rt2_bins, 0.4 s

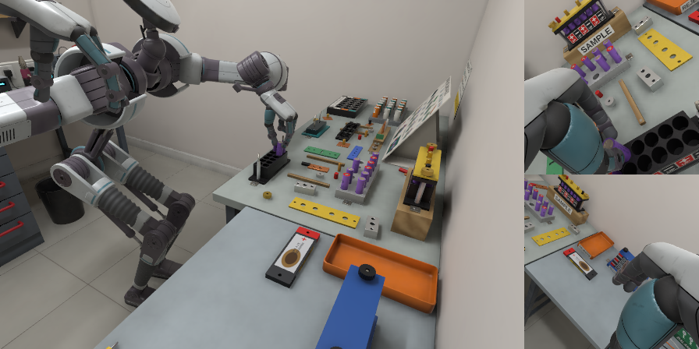R 340 -542 1161, 1 0 -100, 100 1 1, 119, tips 21 -14 152, 30 130 154, 6 130 155. L 613 -34 898, 0 4 -100, -95 30 1, 4, tips 22 -41 152, 24 -75 154, 9 -56 79. Base. Camera 733 -971 1296, -16 86 -49, 98 20 2

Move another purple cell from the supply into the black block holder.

0 128 128 128 128 128 128 0 128 128 128 128 128 128 128 128 128 128 128 120 128 128 128 255 128 128 128 128 128 128 128 128 128 128 128 128
